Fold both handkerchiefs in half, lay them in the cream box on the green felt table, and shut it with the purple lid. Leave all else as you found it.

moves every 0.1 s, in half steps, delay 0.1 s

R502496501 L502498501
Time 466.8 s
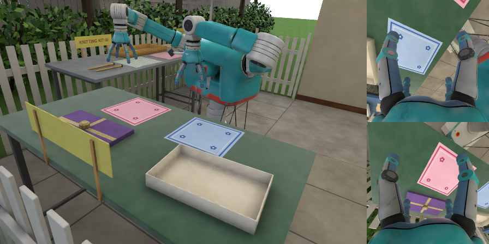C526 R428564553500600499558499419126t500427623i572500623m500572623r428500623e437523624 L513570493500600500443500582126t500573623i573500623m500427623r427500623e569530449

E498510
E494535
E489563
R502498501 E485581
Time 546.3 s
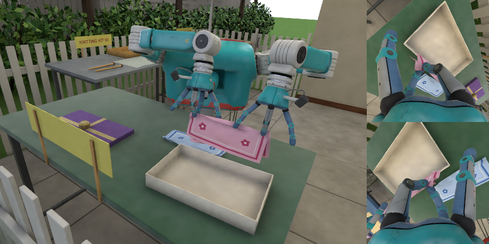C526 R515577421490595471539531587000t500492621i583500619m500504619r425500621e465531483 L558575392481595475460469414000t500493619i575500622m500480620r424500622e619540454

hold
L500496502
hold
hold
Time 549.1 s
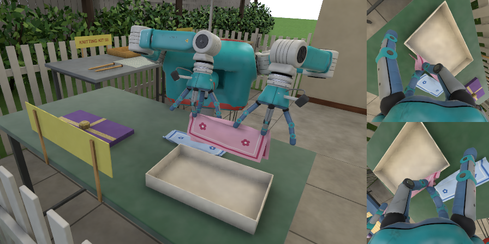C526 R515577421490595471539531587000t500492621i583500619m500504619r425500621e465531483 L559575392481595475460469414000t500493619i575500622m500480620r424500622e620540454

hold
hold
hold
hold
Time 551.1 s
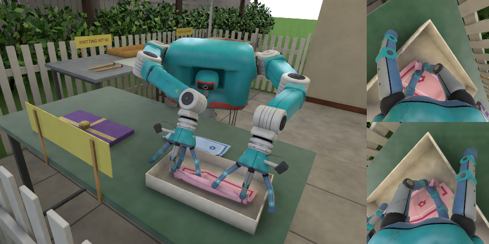C526 R500613394478585451534553577000t500492621i583500619m500504619r425500621e470555479 L543611366469584455466446423000t500493619i575500622m500480620r424500622e597562452

R493502489 L493502489
R498498498 L500500498
hold
hold
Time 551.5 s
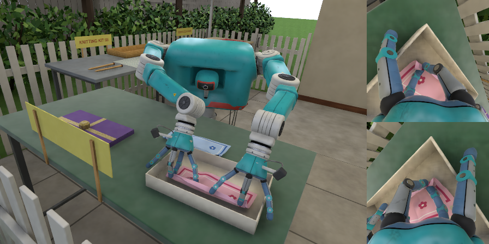C526 R499614393478584451534554577000t500492621i583500619m500504619r425500621e471556479 L542611364469584455466446423000t500493619i575500622m500480620r424500622e592563452

hold
hold
hold
hold
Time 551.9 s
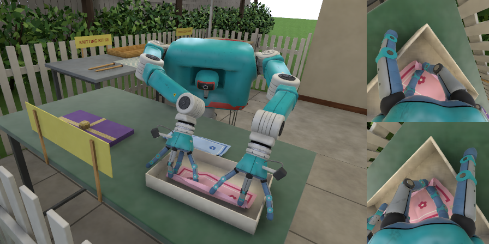C526 R499614393478584451534554577000t500492621i583500619m500504619r425500621e471556479 L542611364469584455466446423000t500493619i575500622m500480620r424500622e592563452

Rt500508495i504500498m500491494r497500499 Lt500496497i503500499m500510496r497500498
Rt500500498i507500495m500500499r489500495 Lt500508501i511500494m500507499r490500494
Rt500493501i511500492m500510503r483500490 Lt500519503i512500493m500503502r486500492
Rt500491502m500513504r486500491 Lt500520503i516500489m500501503
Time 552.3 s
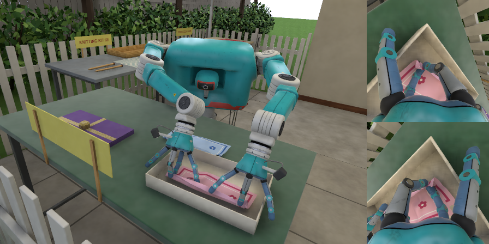C526 R499614393478584451534554577002t500490621i589500615m500506619r415500617e471556479 L542611364469584455466446423003t500500620i583500618m500484620r416500618e592563452

Rt500491502i506500495m500513504r490500493 Lt500518503i511500492r489500492
Rt500496501i504500496m500507502r493500494 Li509500493r493500494
Lr494500495
Lt500501500
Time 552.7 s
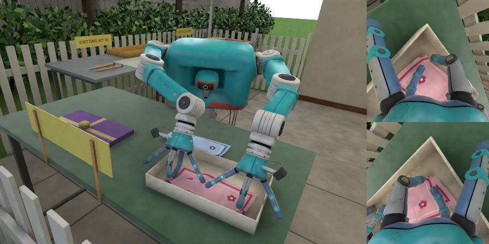C526 R499614393478584451534554577021t500482623i595500609m500517623r406500610e471556479 L542611364469584455466446423022t500518623i595500610m500482623r406500610e592563452

Rr498500498
hold
Rr498500498
hold
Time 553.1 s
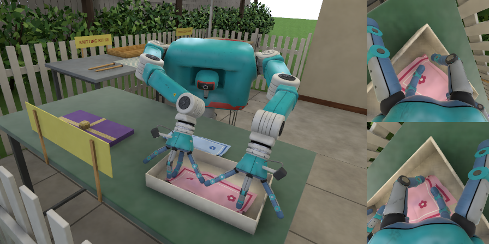C526 R499614393478584451534554577021t500482623i596500608m500517623r407500611e471556479 L542611364469584455466446423022t500518623i596500609m500482623r404500609e592563452

Rt500499500m500501500 Lt500501500m500499500
R498492498t500498500m500502500r498500498 L501496504t500502500m500498500
R494482491 L502494508
R494466491 L504482509
R500452498r498500498 L504462509
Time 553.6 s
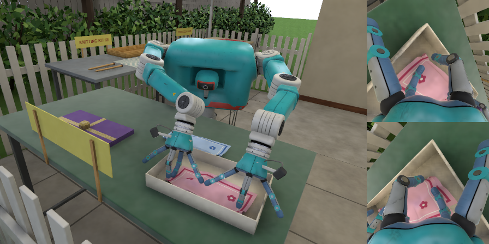C526 R498612391478584451534554577025t500481623i596500608m500519623r408500612e472555479 L542611365469584455466446423026t500519623i596500609m500481623r404500609e595562452

R500444508 L503446512
R500444518r498500498 L500442518
R498452535505500497500r498500498 L498452535505500497500
R495468559514502491500e444460506 L494468557514502491500
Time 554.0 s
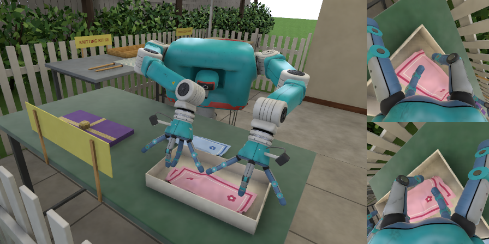C526 R498601394478584451534553577025t500480623i596500608m500519623r409500613e466548479 L543600368469584455466446423026t500520623i596500609m500480623r404500609e602556451

R491484580520502487500 L490484574520502487500
R490494592522502487500 L489492587522502487500
R491496598524502487500r496500497 L488494595522504487500
R492496600524504487500 L489494597524504487500
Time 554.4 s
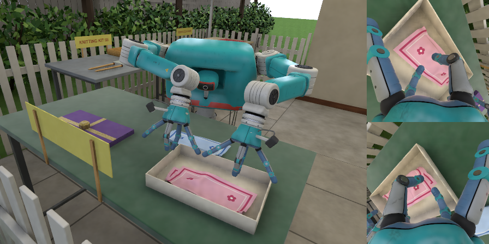C526 R496598411485592464539539583025t500480623i596500608m500519623r410500614e450542482 L540598385477592468460461417026t500520623i596500609m500480623r404500609e607552451

R492498602524504487500e436486525 L488496595524502487500
R492498600523502485500r497500497 L486498595524502487500
R490496601523502485500r497500497 L486496595524504487500
R490498601524504487500r497500497 L488496595523504485500
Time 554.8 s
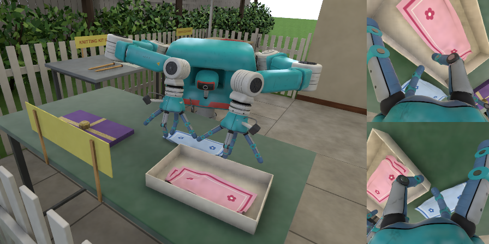C526 R494598433495598480544520588025t500480623i596500608m500519623r407500611e436540488 L538598406486598485456480413026t500520623i596500609m500480623r404500609e607549451

R492502592524504487500 L489500587521502485500
R495508579522502487500 L490508576520502487500
R497526558516502490500 L494524555515502493500
R497542533 L497542531
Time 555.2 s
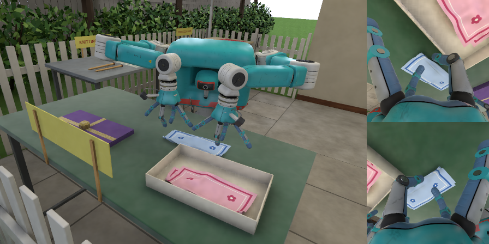C526 R492600452504600496547502588025t500480623i596500608m500519623r407500611e427543492 L535599424495600500453498412026t500520623i596500609m500480623r404500609e605550451

R500548516e492520502 L498548517
R501540506 L499540506
R500524502 L500526502
R500510502 L500510500
